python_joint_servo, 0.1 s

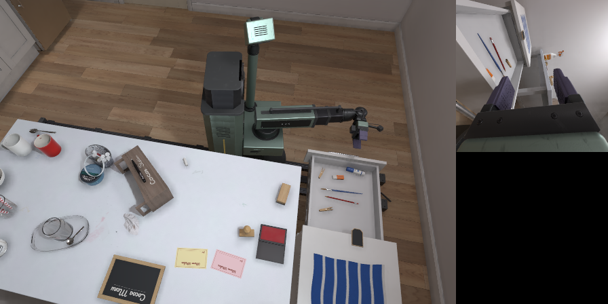R joints -4 53 53 -89 -103 0, 527 -146 180, -16 -99 -2, 0 -2 100, 72. Torso joints 204. Base. Camera -90 -958 1426, -5 51 -86, 100 5 -3
arm.servo_j([-0.069, 0.053, 0.053, -1.553, -1.799, 0.002])
arm.gripper.move(0.072)
torso.move(0.204)
base.move(0.000, 0.000, 0.000)

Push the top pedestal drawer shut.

arm.servo_j([-0.069, 0.053, 0.053, -1.571, -1.799, -0.002])
torso.move(0.176)
